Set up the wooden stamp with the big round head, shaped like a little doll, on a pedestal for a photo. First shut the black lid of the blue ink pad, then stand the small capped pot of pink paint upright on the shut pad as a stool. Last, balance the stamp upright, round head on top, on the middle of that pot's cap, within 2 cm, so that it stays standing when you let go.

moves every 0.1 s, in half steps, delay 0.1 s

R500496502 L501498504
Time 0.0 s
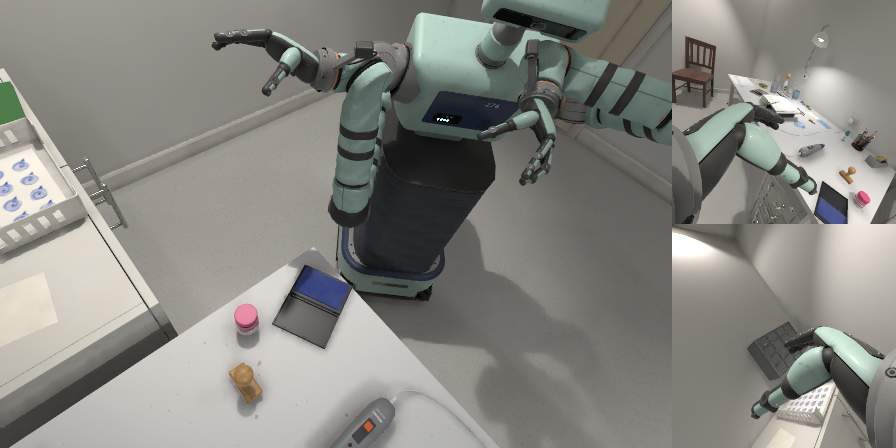C554 R477582371435495424427474563081t513490603i518589604m503590605e527663378 L579601361422542453449503586080t513510603i518411604m503411605e664582368

Rm500499500
Ri498500500m500484499
Ri496500500m500463488 L500496502
Ri496500500m501453468
Ri497500500m502464463
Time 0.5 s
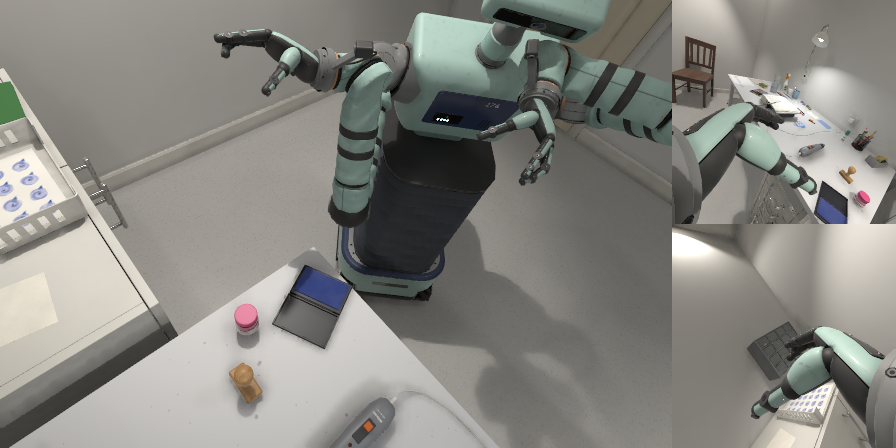C554 R477582371435495424427474563074t513490603i515589604m503563600e527663378 L579601361422542453449502586080t513510603i518411604m503411605e664582368

Rm501483472
hold
Rm500498494
Rm500500496
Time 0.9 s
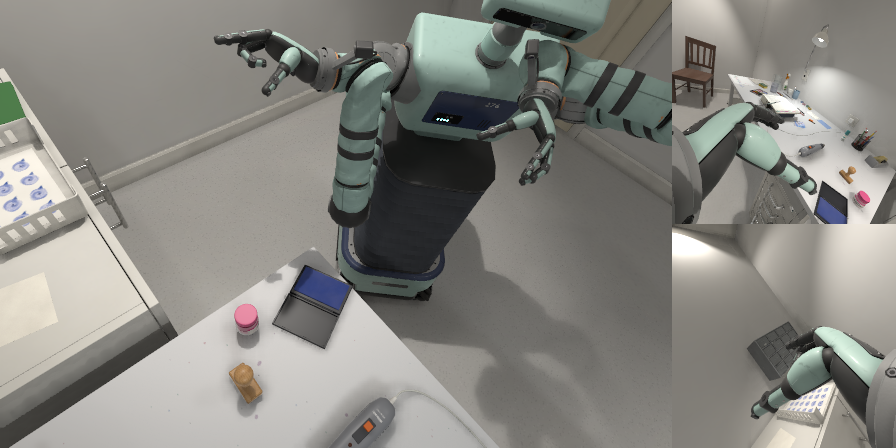C554 R477582371435495424427474563061t513490603i513589604m505536566e527663378 L579601361422542453449502586080t513510603i518411604m503411605e664582368

R504494499498498502500
R512482488499492506500e488502502
R525464467498482512500e474496500
R544448446496470523500e458490501
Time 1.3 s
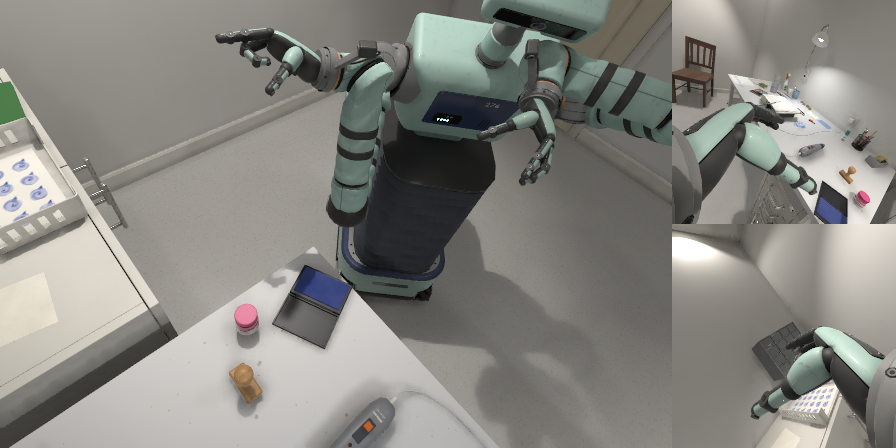C554 R479579369439493421425472560061t513489603i513589604m505537563e526663378 L579601361422542453449502586080t513510603i518411604m503411605e664582368

R566440424499458531500e440486504
R589442402506448534500e424478507
R609458389516442536500e413468513
R620490381530438534500e404462520
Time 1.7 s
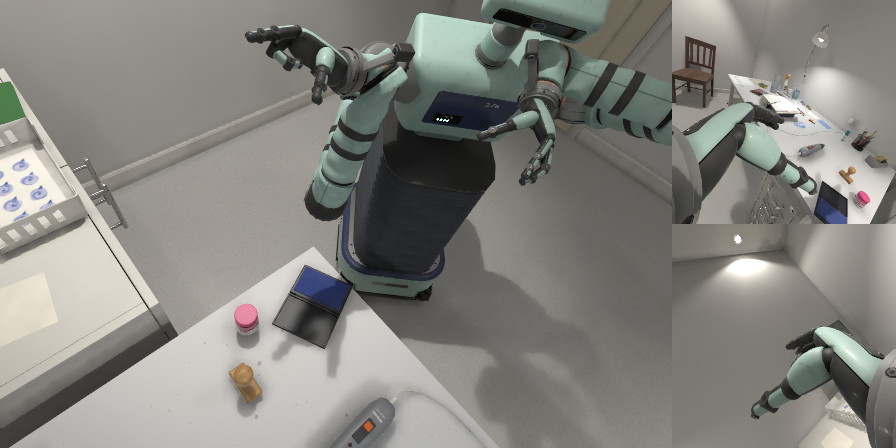C554 R496568349470484406418453534061t513489603i513589604m505537562e514659378 L579601361422542453449503586080t513510603i518411604m503411605e664582368

R617532375546438531500e399454527
R599580378561444526500e397448538
R573626392575454522500e398444545
R541660416584464516500e406440554
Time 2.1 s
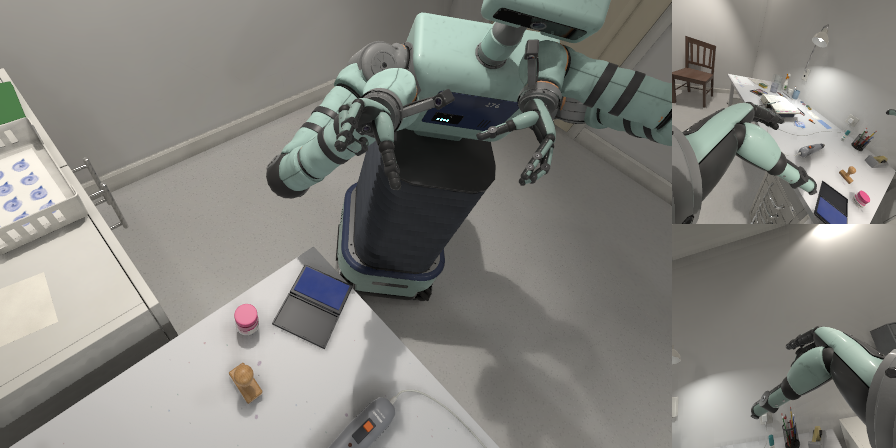C554 R520580321510519402427435479061t513489603i513589604m505537562e494649383 L579601361422542453449502586080t513510603i518411604m503411605e664582368

R505678446589474510500e416440559
R472676478587486502500e429438561
R450662506583496496500e440442557 L503498504
R441634524572504492500e456446550
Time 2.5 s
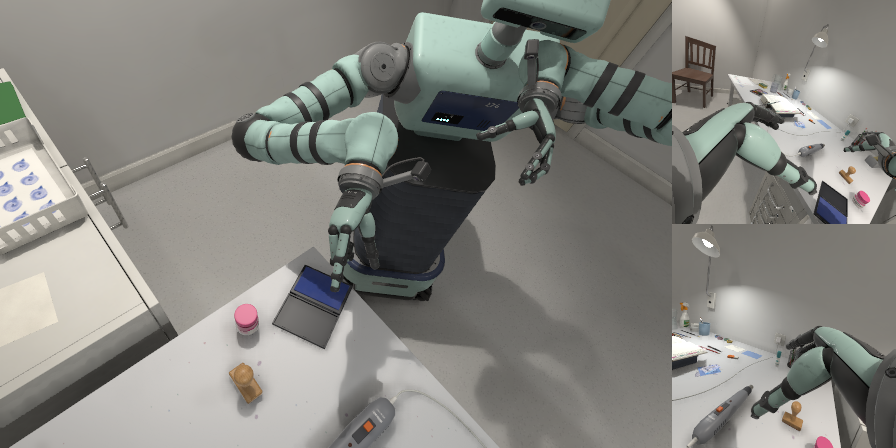C554 R520621312522573435436461434061t513489603i513589604m505537562e476636396 L579601361422542453449503586080t513510603i518411604m503411605e664582368

R442604532559510490500e468456540
R453572532545512490500e480464528
R468544526529508493500e490480516
R484516515516504497500e497492505
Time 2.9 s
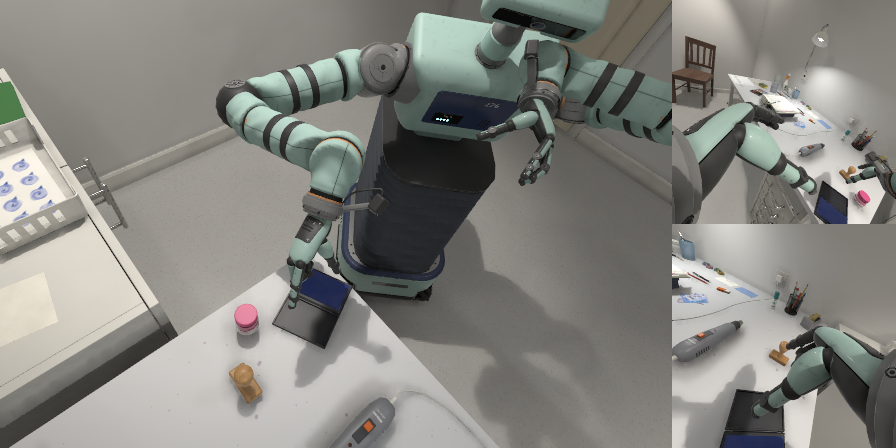C554 R508643319525591466429493430061t513489603i513589604m505537562e468626406 L579601361422542453449503586080t513510603i518411604m503411605e665582368

R497502507e501500496
hold
hold
hold
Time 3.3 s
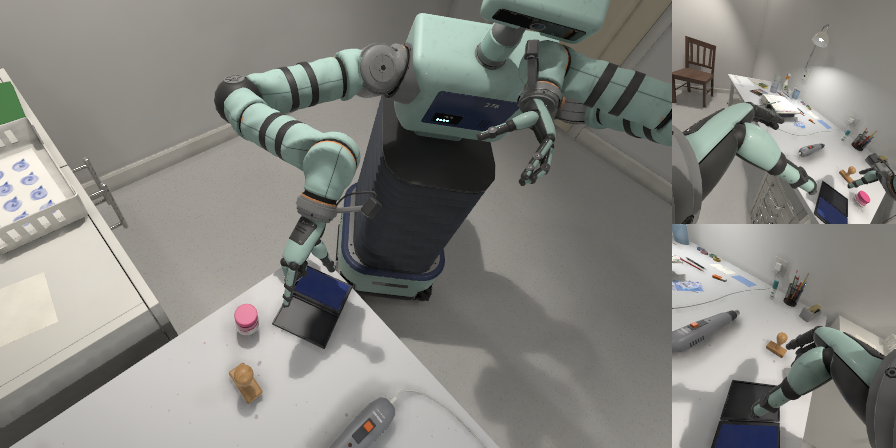C554 R507644320525592470428497430061t513489603i513589604m505537562e467625407 L579601361422542453449503586080t513510603i518411604m503411605e665582368

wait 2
R503494504
hold
R503494504
hold
R502496502
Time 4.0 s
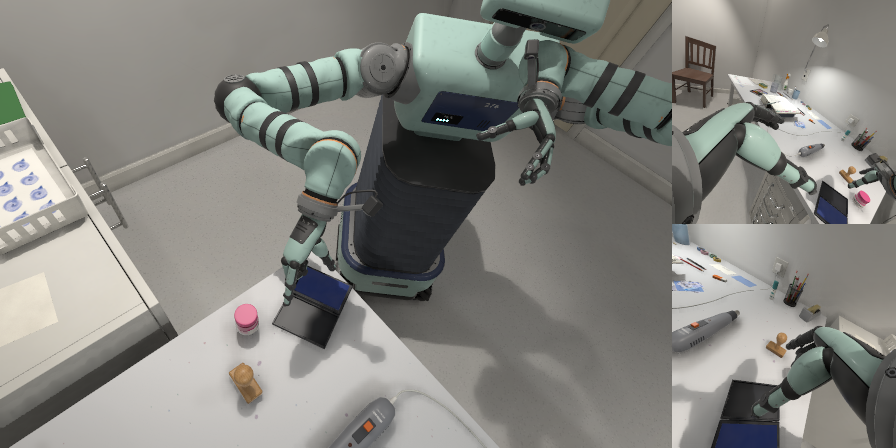C554 R507644321525592470428497430061t513489603i513589604m505537562e467624407 L579601361422542453449503586080t513510603i518411604m503411605e665582368

hold
R502502498502498502500t500506501i500495501
R499512494507492505500t500509500i500489498
R498522488514486510500t500512495i500488494
R497532484518480511500t500513488i500487486
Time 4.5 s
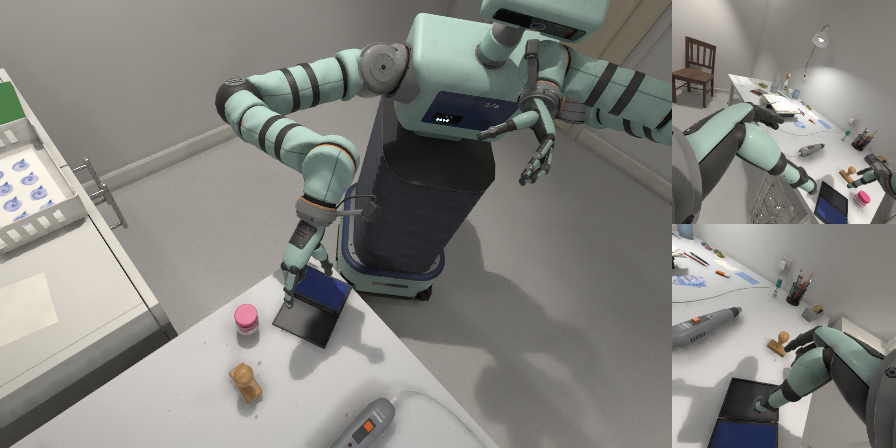C554 R507647320524594475432498427049t513497604i513580604m505537562e468625406 L579601361422542453449503586080t513510603i518411604m503411605e665582368

R497538482520476513500t500511488i500490489
R497538480521476515500t500510491i500490493
R497542480521476515500t501511495i501490498
R497548480521478515500t501509498i501495500
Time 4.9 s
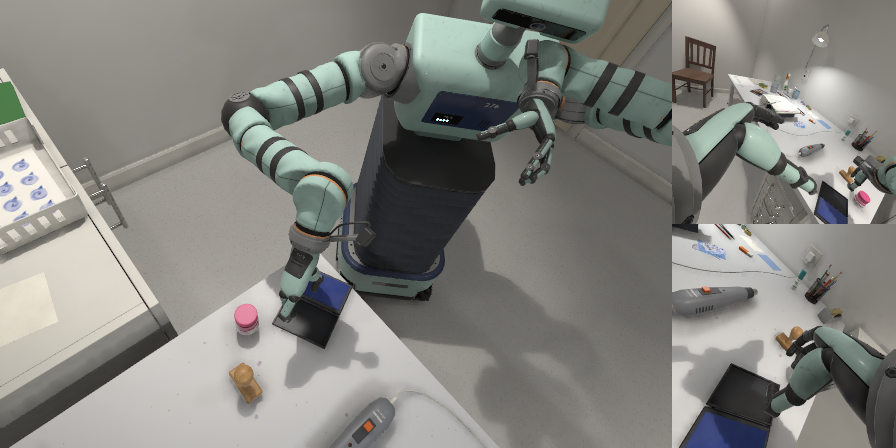C554 R505656316517598494445505416028t513511592i513566592m505537562e471629401 L579601361422542453449503586080t513510603i518411604m503411605e665582368

R497554480518480513500t501505499i501495500
R497556482514484510500i500496500
R498544488510488509500
R499526494507492507500t500501500
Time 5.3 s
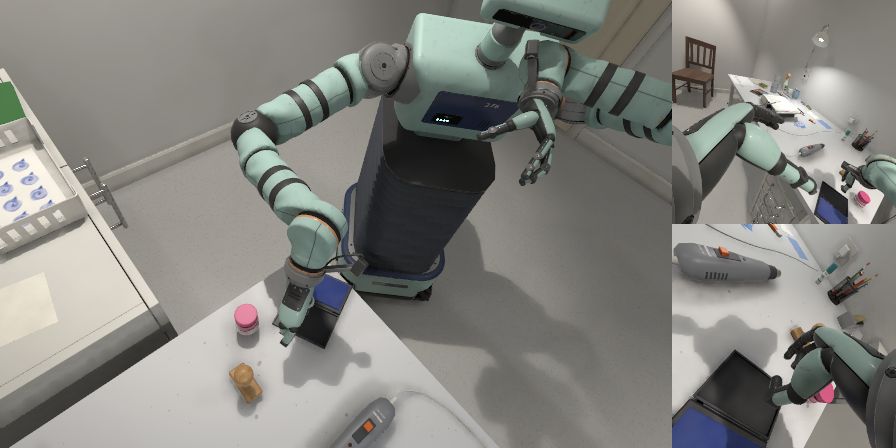C554 R504669312508599510457512410017t514518590i514559592m505537562e476634395 L579601361422542453449503586080t513510603i518411604m503411605e665582368

R502514498503494504500t500502500
R502506500t500503499i501495498m500500499
R500500500500500500500t500502500i500499500m501500500
R500498502t500503499i500497499
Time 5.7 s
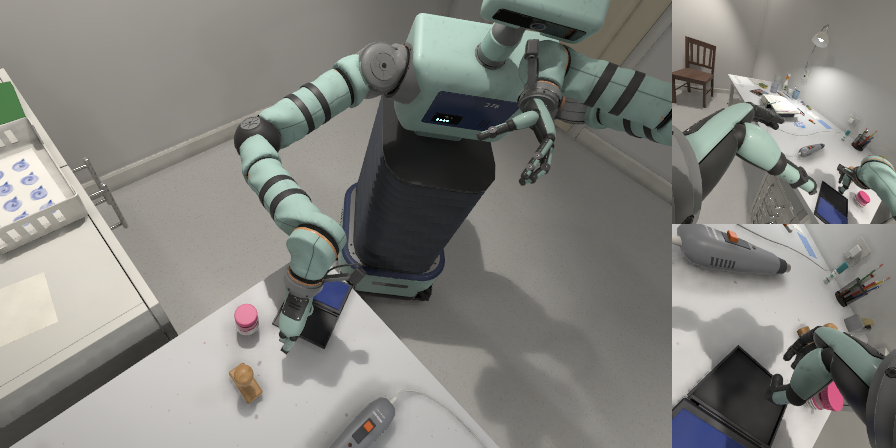C554 R504672311506599512460513409014t514520590i514556591m505537562e478636394 L579601361422542453449503586080t513510603i518411604m503411605e664582368

Rt500500501i500502501m500500501
hold
hold
R502498502
R502504502
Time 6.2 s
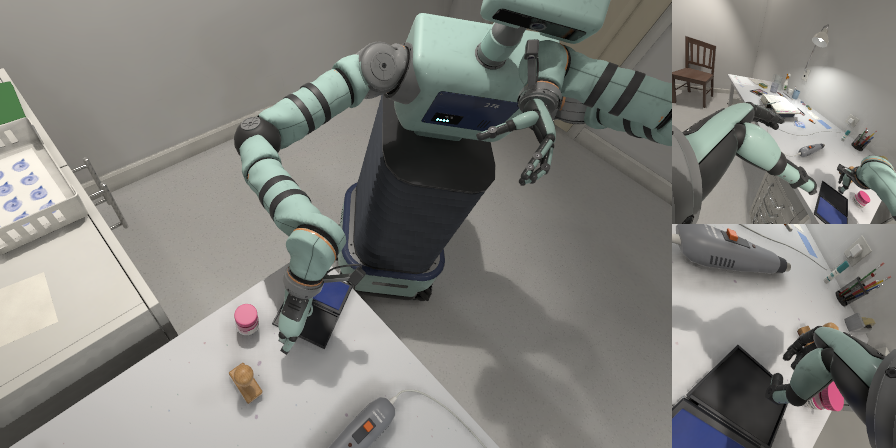C554 R504672311506599512460514409014t514521591i515557592m505536563e478636394 L579601361422542453449503586080t513510603i518411604m503411605e665582368

R502508502
R501508504
R501506504
R502506502500498500500
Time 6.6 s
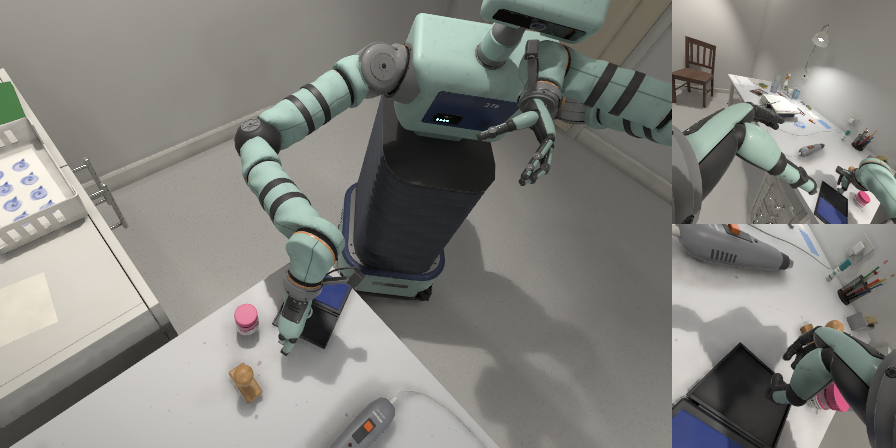C554 R503675311506599513460514409014t514521591i515558592m505536563e478637394 L579601361422542453449502586080t513510603i518411604m503411605e665582368

R502506502
R502506502
R502508502
R502508502
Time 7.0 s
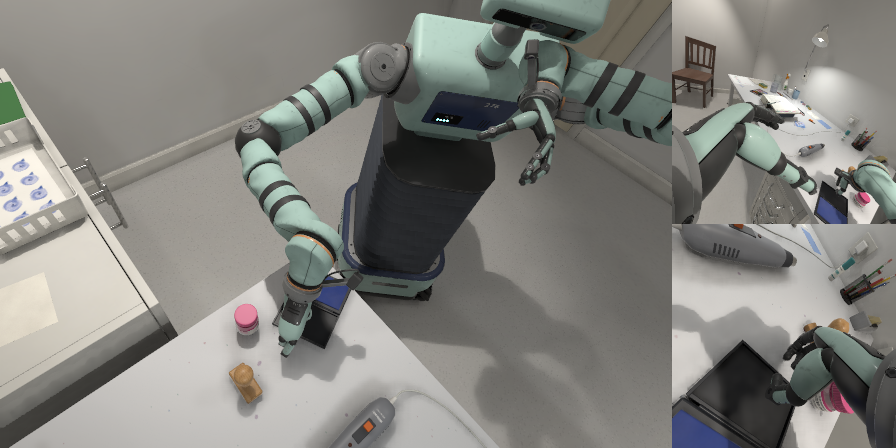C554 R504677311506599513461514409014t514521591i515558592m505536563e478639394 L579601361422542453449503586080t513510603i518411604m503411605e665582368

R502508502
R503506504
R501506504
R500506502
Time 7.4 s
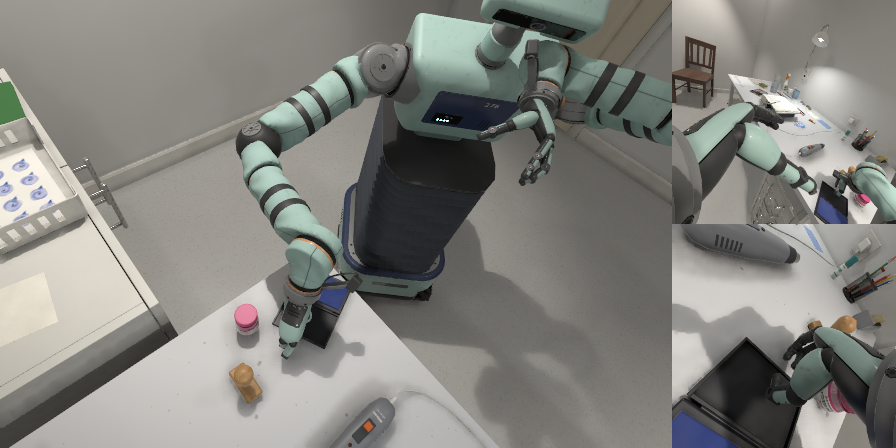C554 R504680311506599513461514409014t514521591i515558592m505536563e478640394 L579601361422542453449503586080t513510603i518411604m503411605e665582368

R502508502
R502510502500500502500
R502496502i499501501
hold
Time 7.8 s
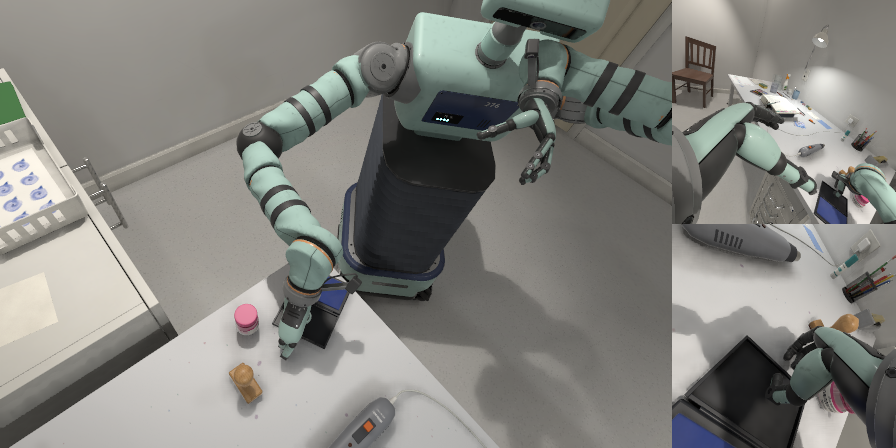C554 R504681311505599512461513409013t514521591i515557590m505536563e478641394 L579601362422542453449503586080t513510603i518411604m503411605e665582368

hold
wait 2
Ri499502502
Rt500505500i500496501
hold
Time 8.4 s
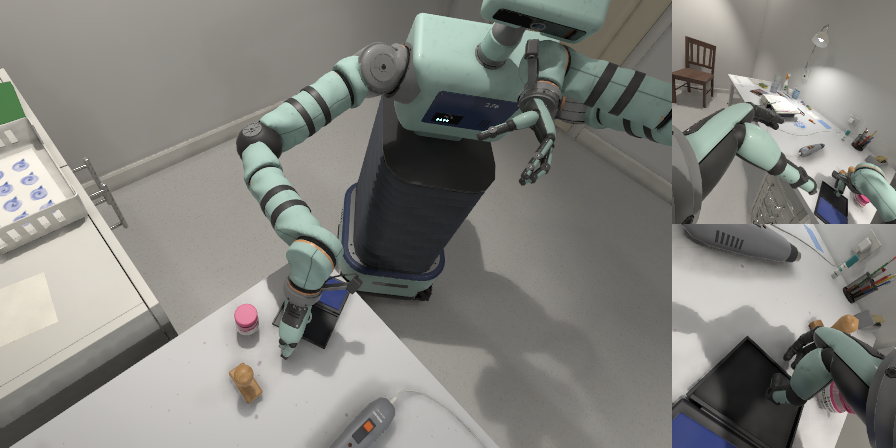C554 R504680311505599513461514409014t514521591i514557591m505536563e478640394 L579601361422542453449503586080t513510603i518411604m503411605e665582368

Ri501495500
Ri501495500
Rt501502500i501495500
Ri500495500
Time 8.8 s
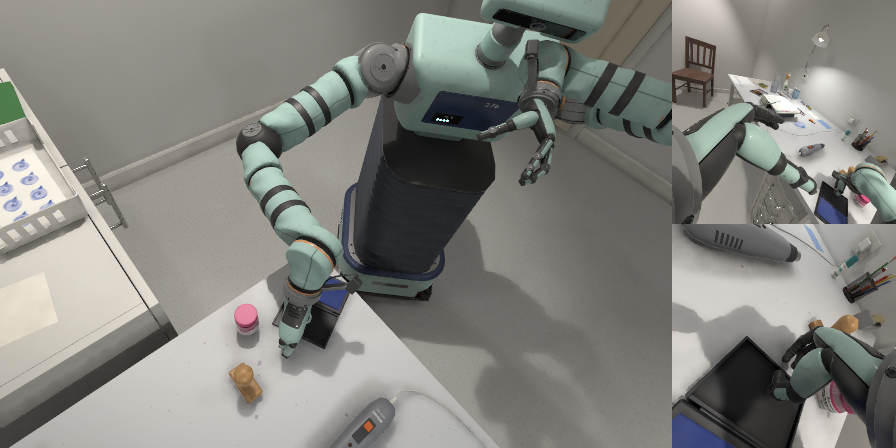C554 R504680311505599513461514409006t514526591i515553592m505536563e478640394 L579601361422542453449503586080t513510603i518411604m503411605e665582368

Rt500502500i500495500
Rt500502500i501495500
Rt500503500i501495500
Rt500504500i501495500
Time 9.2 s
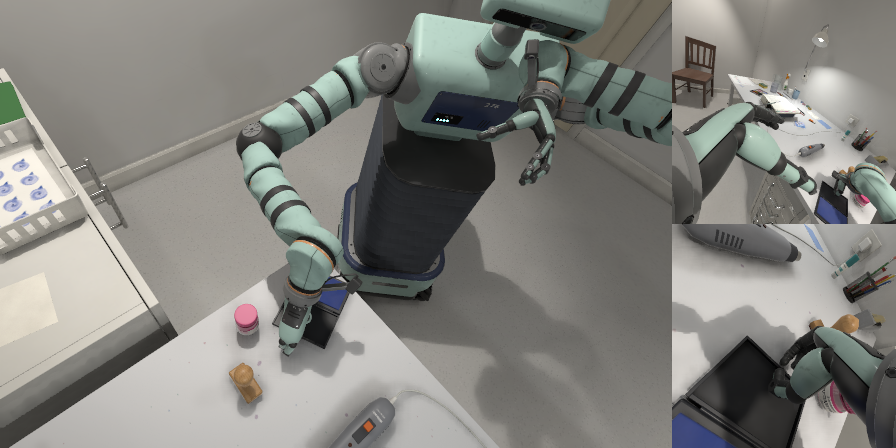C554 R504680311505599513461514409001t515528591i516547592m505536563e478640394 L579601361422542453449503586080t513510603i518411604m503411605e665582368

Rt500505500
Rt500500499i500499500
Rt500502498i500498498m500500499
Rt500503497i500496497m500500497
hold
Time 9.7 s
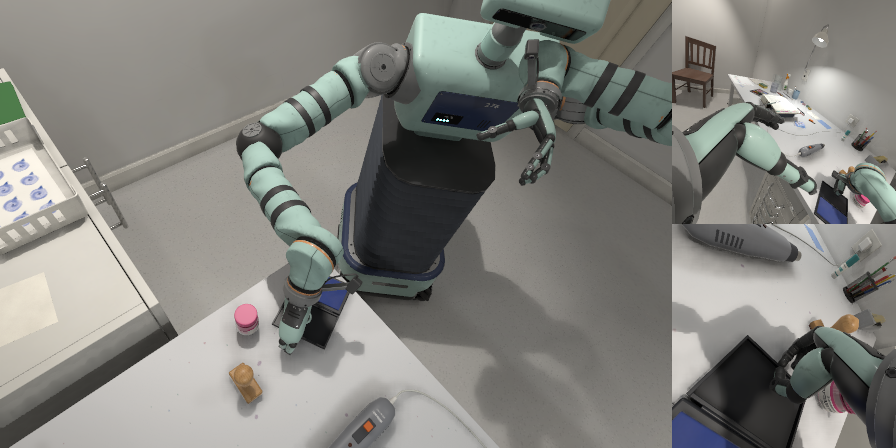C554 R504681311505599513461514409000t515530590i516543592m505536562e478640394 L579601361422542453449503586080t513510603i518411604m503411605e665582368

Rt501504499i501496498m500500497
Rm500500497
R503492504496500501500
R503488504492500503500m500500497
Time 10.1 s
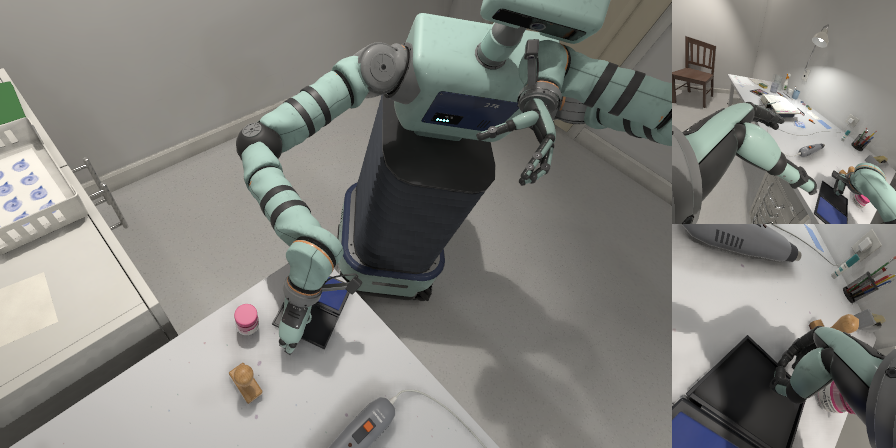C554 R504680311505599512461513409000t515531590i516543592m505537558e478640394 L579601361422542453449503586080t513510603i518411604m503411605e664582368

R503482504487500506500
R503474506481500507500
R503468508479500508500m500501498
R506462511477500510500
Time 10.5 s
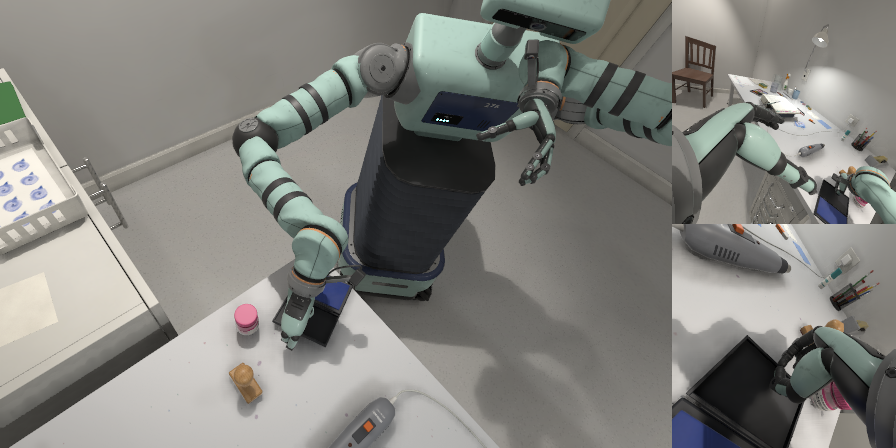C554 R504676311500600501460501408000t515530591i517543592m505537556e476640397 L579601361422542453449503586080t513510603i518411604m503411605e665582368

R507464515475500510500t500504498i500496497
R507464519474500513500
R510466525470500513500
R513468526468500513500i501496498
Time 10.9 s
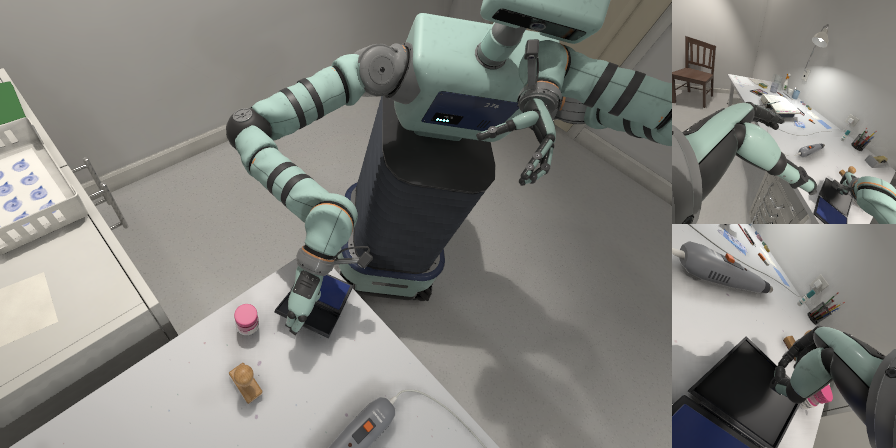C554 R505669314491598481461479410000t515531591i516542591m505538554e472638402 L579601361422542453449502586080t513510603i518411604m503411605e665582368

R513474528468500513500t500505498
R513480530468502513500
R513484530466502516500
R513488528466500516500
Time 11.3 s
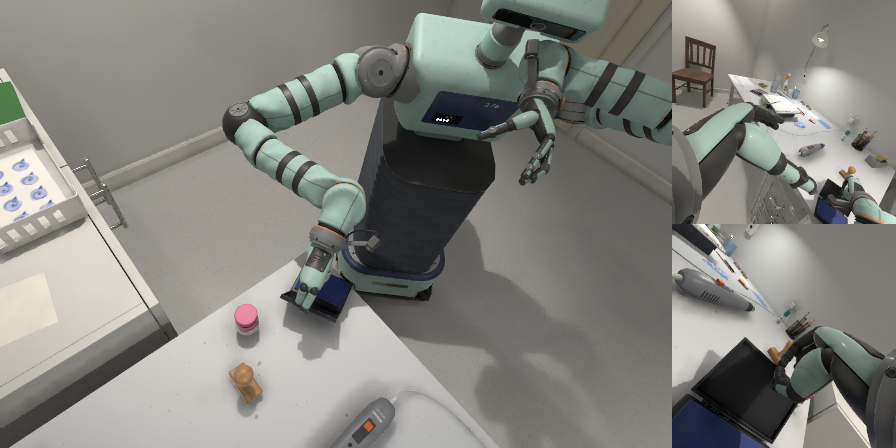C554 R507664319481588457464453419000t515531591i517541591m505538554e469640408 L579601361422542453449503586080t513510603i518411604m503411605e665582368

R513492526466500516500
R513494526464500516500e501526516
R512496524466500514500
R512498522472500513500
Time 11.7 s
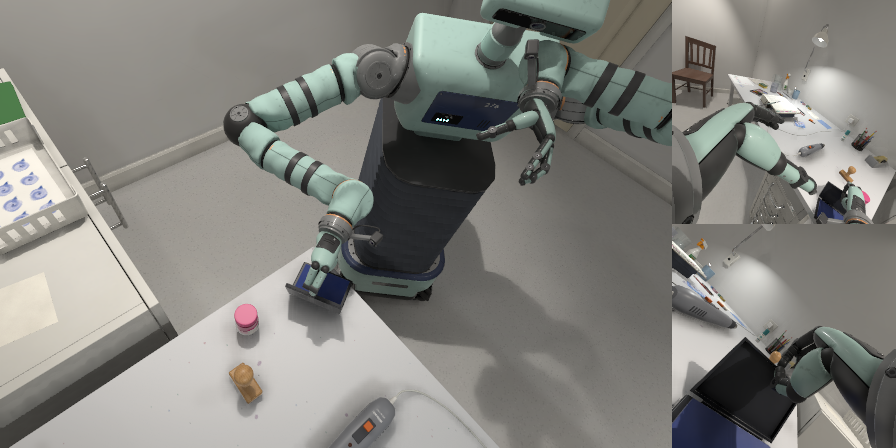C554 R509661324472571436471430435000t515531591i517541591m505538554e468645413 L579601361422542453449502586080t513510603i518411604m503411605e665582368

R509500519481500509500t501505496i500498499
R506502509490500504500
R502502502
hold
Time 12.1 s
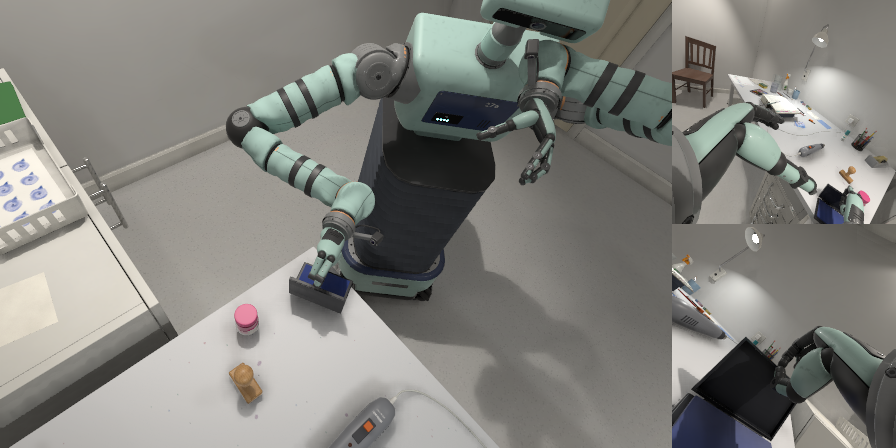C554 R510661326469561427475421444000t515531591i517542591m505538554e469649415 L579601361422542453449503586080t513510603i518411604m503411605e665582368

hold
Rt500501500i500498500
Rt500498502i500500499
Rt500497502i500501500
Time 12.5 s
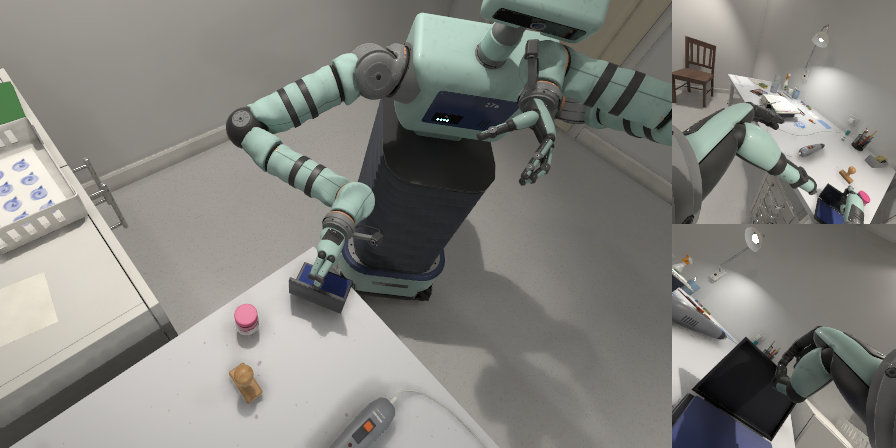C554 R510661326469561427475421444000t515533590i516542591m505538554e469649415 L579601361422542453449503586080t513510603i518411604m503411605e665582368

Rt500497501i500501500
Rt500496500i500502500
Rt500496500i500502500
Rt499492500i499511500m500499503
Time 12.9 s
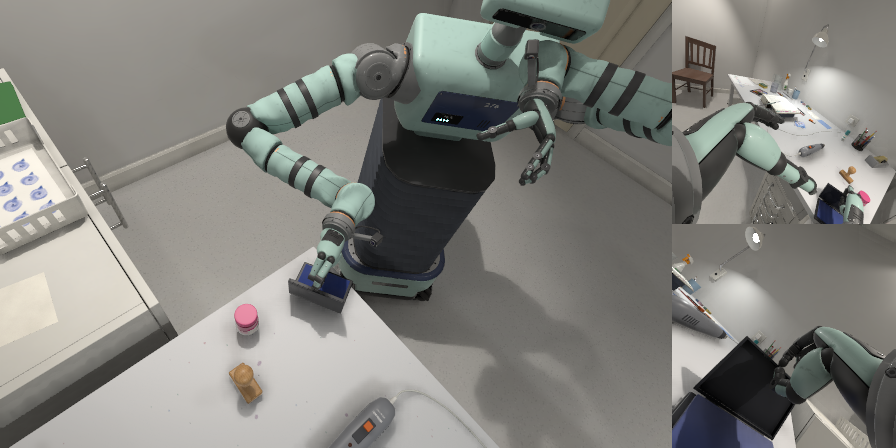C554 R510661326469562428475421444000t515529591i516545591m505538554e469649415 L579601361422542453449503586080t513510603i518411604m503411605e665582368

Rt499494500i498511500m500500505
Rt500497500m500499506
Ri499503500m500500505
R500498502508500499500
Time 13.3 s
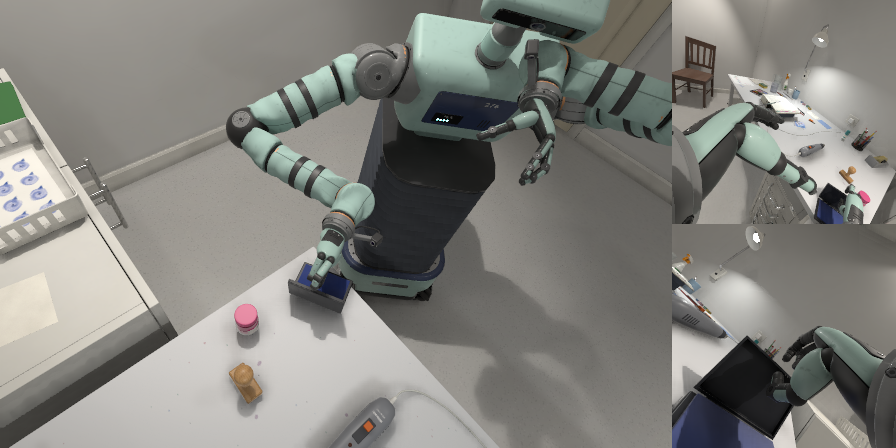C554 R510662326469562428475421444010t514523591i515555591m505537560e469649415 L579601361422542453449503586080t513510603i518411604m503411605e665582368

R500498500521498492500m500500502
R502498500529496489500e494472491
R502500500533496488500
R500500500533496488500
